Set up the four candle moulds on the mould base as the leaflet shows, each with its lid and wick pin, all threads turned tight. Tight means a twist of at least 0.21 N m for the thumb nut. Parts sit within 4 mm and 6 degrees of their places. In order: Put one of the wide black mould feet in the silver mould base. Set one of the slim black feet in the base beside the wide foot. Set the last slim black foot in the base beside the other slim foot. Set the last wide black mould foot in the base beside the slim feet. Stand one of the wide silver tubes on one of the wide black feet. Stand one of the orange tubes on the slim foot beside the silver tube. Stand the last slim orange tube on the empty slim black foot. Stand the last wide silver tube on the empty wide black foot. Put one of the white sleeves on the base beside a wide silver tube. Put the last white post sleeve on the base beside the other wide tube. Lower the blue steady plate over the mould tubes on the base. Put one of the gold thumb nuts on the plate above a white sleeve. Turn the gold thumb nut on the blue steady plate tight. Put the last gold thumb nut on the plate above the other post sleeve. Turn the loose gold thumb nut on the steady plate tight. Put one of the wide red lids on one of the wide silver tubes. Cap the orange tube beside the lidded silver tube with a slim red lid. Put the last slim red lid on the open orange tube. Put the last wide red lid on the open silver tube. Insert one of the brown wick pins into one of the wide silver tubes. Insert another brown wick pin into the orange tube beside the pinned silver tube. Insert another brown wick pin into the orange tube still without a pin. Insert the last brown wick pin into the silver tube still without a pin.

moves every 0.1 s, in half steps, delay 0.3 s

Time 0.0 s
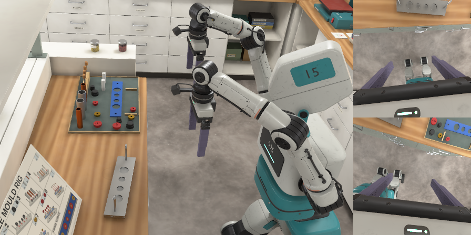C537 R533711597500600500482500598128e592679627 L534720506500600500482500598128e596677470

hold
R500496500 L500496500
R500486500e500486500 L500486500e500486500
R500474500e501472502 L500474500e500472500
R500462500e500462500 L500462500e500462500
R500452500e499458496 L500454500e500460503
R500450500e499456496 L500450500e498460504
R500456500e499458498 L500456500e498460501
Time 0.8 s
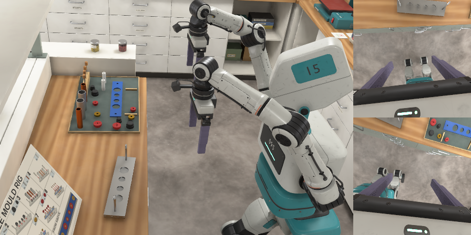C537 R533707597500600500482500598128e592676626 L534716506500600500482500598128e596674470

R500460500e500460500 L500460500e500460500
R500462500e500460500 L500462500e500460500
R500460500e500460500 L500460500e500460500
R500460500e500460500 L500460500e500460500
R500462500e500460500 L500460500e500460500
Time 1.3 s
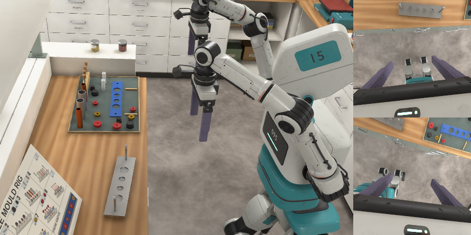C537 R533694597500600500482500598128e592664626 L534703506500600500482500598128e595663470

R500460500e500460500 L500460500e500460500
R500462500e501460502 L500462500e499460498
R500462500e500460500 L500462500e499460498
R500460500e500460500 L500462500e500460500
R500464500e500462503 L500464500e502460499
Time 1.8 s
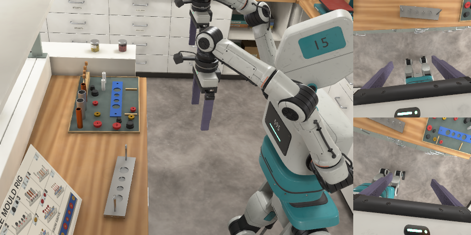C537 R533683597500600500482500598128e592653626 L534692506500600500482500598128e595652470

R500474500e501464507 L500474500e503458495
R500486500e502478506 L500486500e502474496
hold
hold
hold
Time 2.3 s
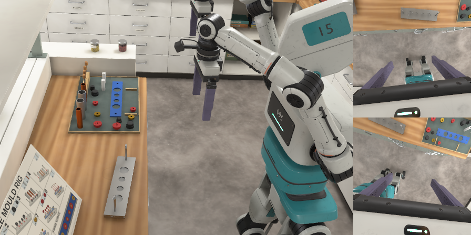C537 R533674597500600500482500598128e592642626 L534683506500600500482500598128e596640470

hold
hold
B500500496
B500500490
B500500483
B500500477
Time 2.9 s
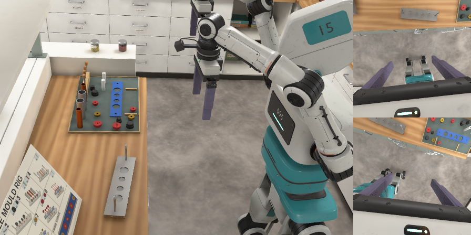C537 R533674597500600500482500598128e592641627 L534683506500600500482500598128e596639470

R501500502 B500500470
B500500464
L500500503 B500500458
B500500453
R501500502 B500500448
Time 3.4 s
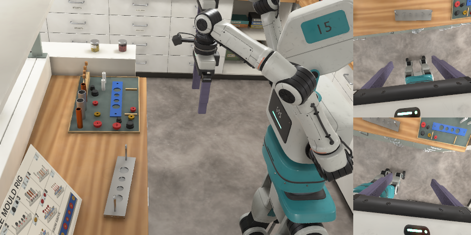C537 R539674606500600500491500600128e600641630 L532683515500600500491500600128e591639473

B500500442
B500500437
B500500433
B500500430
B500500427
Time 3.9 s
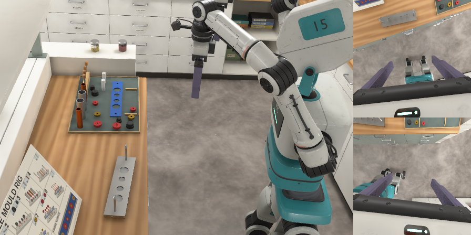C537 R556674625500600500511500599128e619642636 L531683537500600500511500599128e581640484

R501500502 B500500424
B500500421
L501498502 B500500419
B500500418
B500500417
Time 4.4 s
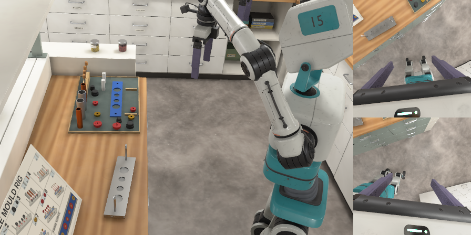C537 R590674647500600500541500591128e656642638 L539683571500600500541500591128e569640506

L500500500 B500500417
B500500417
B500500418
B500500419
B500500421
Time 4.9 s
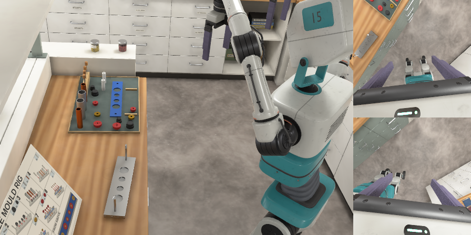C537 R625674657500600500565500576128e682642631 L555683599500600500565500576128e566640526

B500500423
B500500426
B500500430
B500500433
B500500437
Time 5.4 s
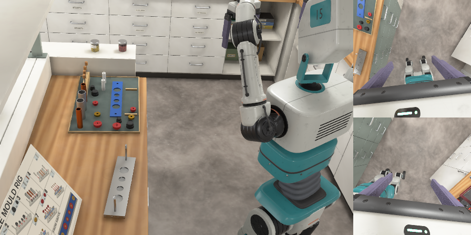C537 R664674656500600500585500553128e711642613 L579683622500600500585500553128e568640549

B500500442
B500500447
R497498500 L497500500 B500500453
B500500458
R498500501 B500500464
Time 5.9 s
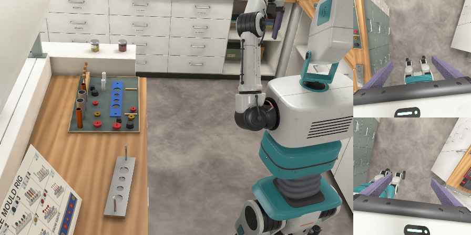C537 R693674647500600500595500530128e729642593 L603683634500600500595500530128e575640567

B500500470
B500500477
B500500483
R497500500 L497500500 B500500489
hold
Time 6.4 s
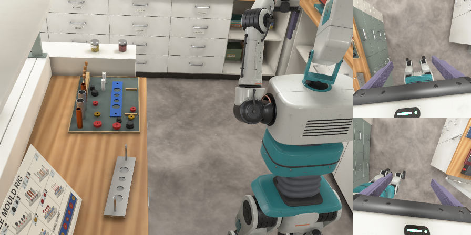C537 R709674638500600500599500516128e738641579 L618683638500600500599500517128e581640577

R498500501 B501500503
B502500509
B504500514
B506500519
B508500525
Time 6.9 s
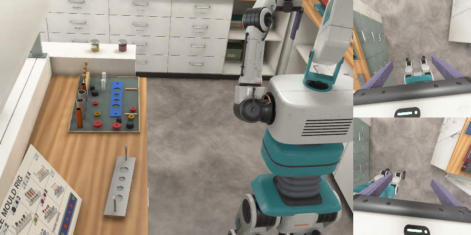C537 R711674637500600500599500515128e739641576 L620683639500600500599500515128e582640579

R498500501 B509500530
L497500500 B510500536
B512501541
B513501546
R497500502 B515501550
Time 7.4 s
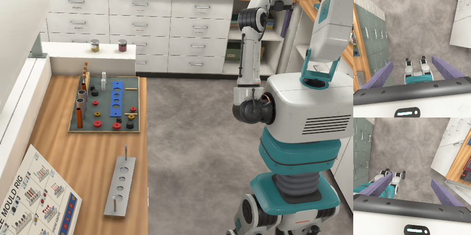C537 R700674647500600500597500524128e734641587 L609683640500600500597500524128e578640577

B516501555
B517501559
B518501563
B519501567
B520501571
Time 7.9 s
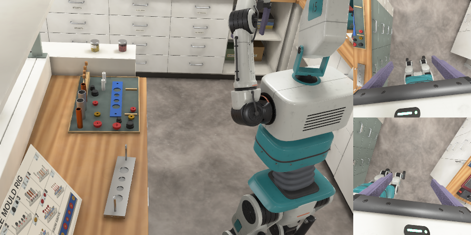C537 R675674664500600500591500542128e720641611 L587683640500600500591500542128e568639572

B522501574
L499500498 B523502576
B523502578
B523502580
L499500498 B523502582
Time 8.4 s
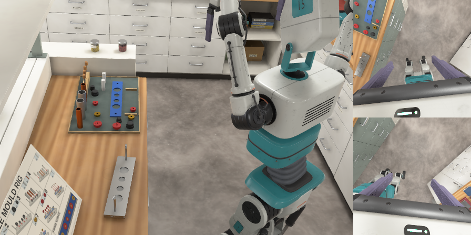C537 R635674679500600500576500565128e694641639 L557683632500600500576500565128e557639562

R499500498 B524502583
B524502584
B524502584
B524501584
B525501584
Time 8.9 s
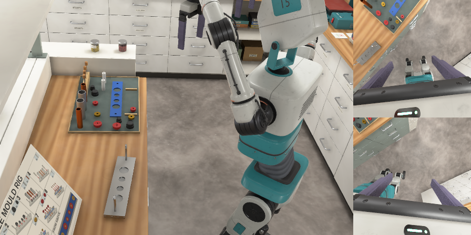C537 R585674682500600500553500585128e654641662 L525683613500600500553500585128e548639547

B524502583
B524502582
B523502581
B523502579
B522502576
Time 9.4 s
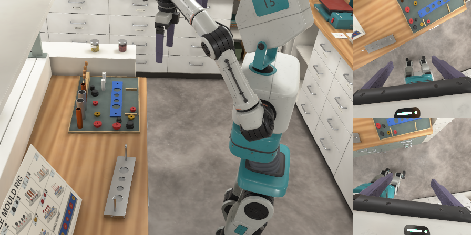C537 R536674669500600500523500597128e607641673 L501683585500600500523500597128e543639529

B522501574
B521501571
B519501568
B518501564
R503498500 B518501560
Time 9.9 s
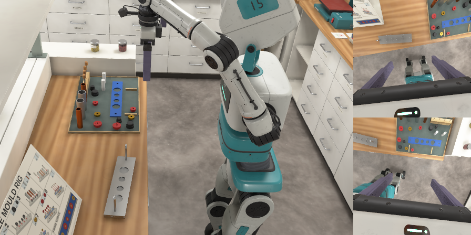C537 R493674641500600500491500600128e555641666 L487683550500600500490500600128e545639509

L501500502 B517501556
B515501552
R501500502 B513501547
B512500542
B511500537
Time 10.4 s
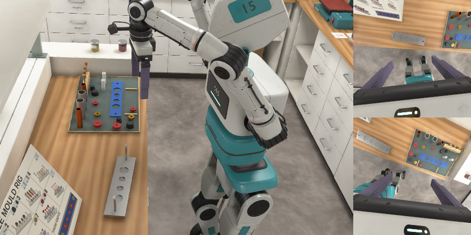C537 R471674616500600500470500595128e529641655 L484683526500600500470500595128e549639499

B509500532
L498500501 B508500527
B506500521
R501500502 B504500515
R501500504 L500500503 B503500509
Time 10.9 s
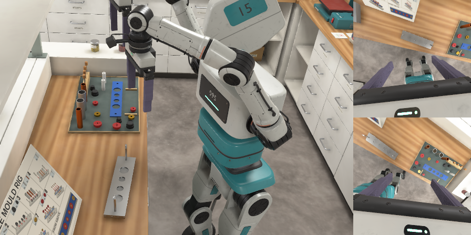C537 R459674597500600500456500590128e510641642 L485683509500600500456500590128e554639491

B501500504
hold
R500500500
hold
hold
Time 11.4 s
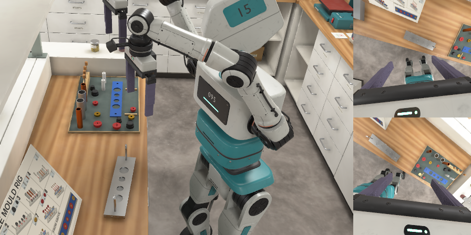C537 R457674591500600500453500588128e504641638 L486683505500600500453500588128e556640490

R501520517 L518500494
R504540538 L538500487e536488461
R508558558 L552498485e547486453
R508572568 L558498483e553484458
R507580573 L564500480e557488450
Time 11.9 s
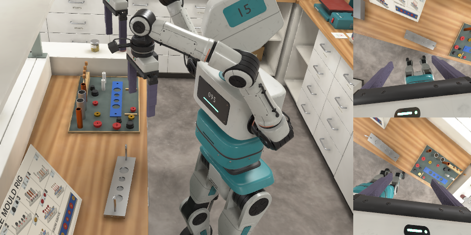C537 R457677594500600500453500588128e504642640 L489683504500600500453500588128e557639489

R507580576 L569500478e558494444
R508580575 L573498473e564496452
R509582572e511586568 L576500473e563502450
R507584571e520580558 L580500475e559512446
R507586566e527574550 L579500474e558514451
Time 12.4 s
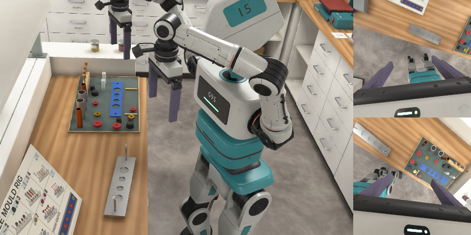C537 R459698613500600500453500588128e506658661 L506683499499600500453500588128e572635475

R507580553e528564539 L570500475e549518456
R506574543e529550530 L561498480e539520459
R504578540e540528525 L559500478
R503590539e553504519 L565500479e543524464
R506598536500500500500 L568500479e537532460
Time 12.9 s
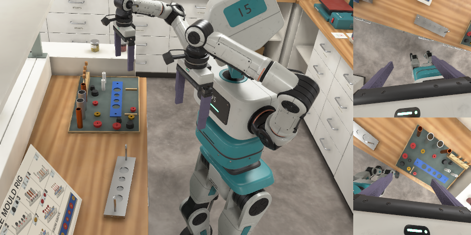C537 R460721630500600499453501588128e511680677 L526683492499600500453499588128e590638461

R505596526 L564500478e535530464
R502582516 L556500481e531530468
R501562507 L549500484e522528473
R500540503 L536500487
R501518502 L518500494
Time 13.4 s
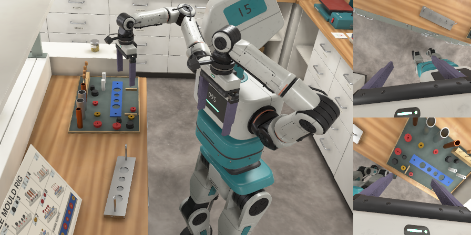C537 R461745639500600499452501588128e523682681 L544683486499600500453499588128e601646451

hold
hold
L500500500
R502504493500508500500
R504516476500528500500
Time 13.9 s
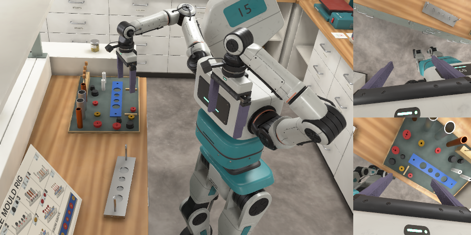C537 R461753639500600499452501588128e524682681 L550683484500600500453500588128e606650447

R507526461500550500500
R511530456500566500500
R511530456500574500460
R511528459499578498460
R509526460499578498460
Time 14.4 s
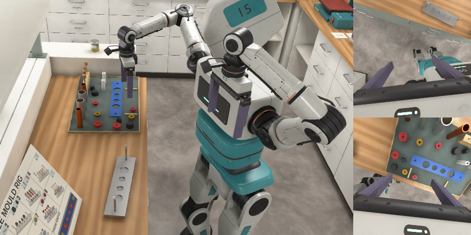C537 R463757633499600500478500598128e522682681 L550683484500600500453500588128e606650447

R509526463500578500500
R507528464500578500500
R508530465500578500460
R507532467498578501460
R508534468498578501475
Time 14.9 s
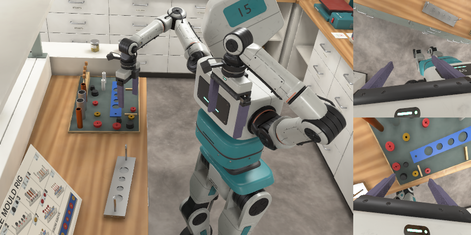C537 R465765622500600500549500587098e514686680 L550683484500600500453500588128e605650447

R508540471499578498500
R507546474499578498500
R504548479500570500500
R503542488498552501500
R501530494498534501500
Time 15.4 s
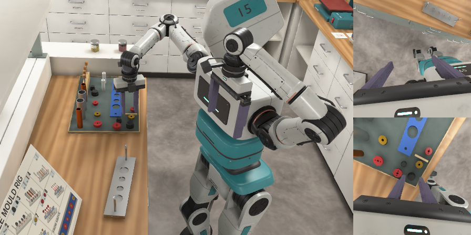C537 R467775614500600500595500531044e506694678 L550683484500600500453500588128e605650447

R502516499500516500500
hold
hold
R502510499
R502522499
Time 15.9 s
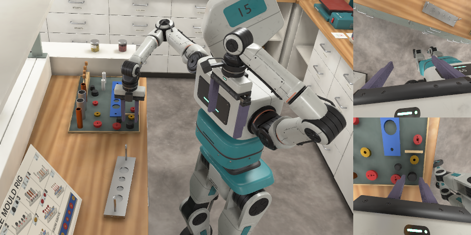C537 R468783611500600500600500496044e503699676 L550683484500600500453500588128e605650447

R502522499
R500516500500500500460
R500510500500500500460
R500506500500500500460
hold
